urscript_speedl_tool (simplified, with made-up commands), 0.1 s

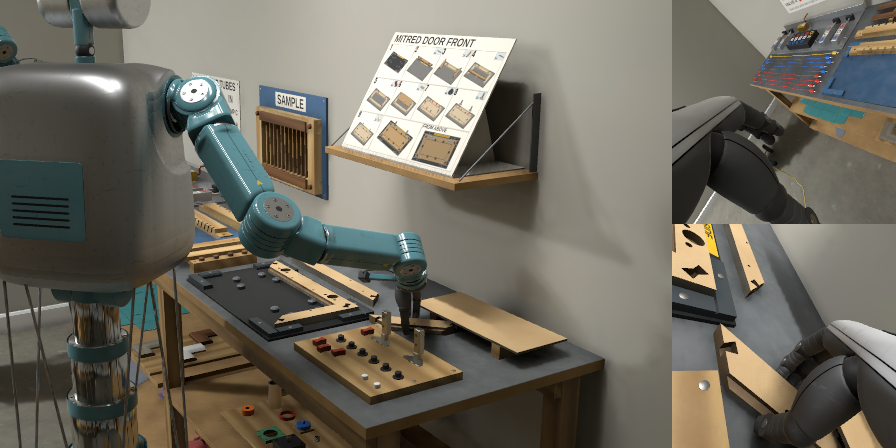R 150 654 1691, 3 99 10, 25 -10 96, 39, tips 15 18 124, 21 71 125, 5 72 125. L -781 294 2152, 0 100 0, 10 0 -99, 96, tips 15 12 123, 21 -106 124, 4 -106 125. Base. Camera 656, 0 25 97, 100 0 0

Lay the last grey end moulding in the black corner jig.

right: speedl(in_tool([-0.003, -0.025, -0.015, 0.01, -0.05, 0.52]), a=5)
right: rq_move(190)
right: set_thumb([0.000, 0.000, 0.000])
right: set_index([0.000, 0.000, 0.000])
right: set_middle([0.000, 0.000, 0.000])
left: speedl(in_tool([0.000, 0.000, 0.000, 0.00, 0.00, 0.00]), a=5)
left: rq_move(0)
left: set_thumb([0.000, 0.000, 0.000])
left: set_index([0.000, 0.000, 0.000])
left: set_middle([0.000, 0.000, 0.000])
set_base([0.000, 0.000, 0.00])
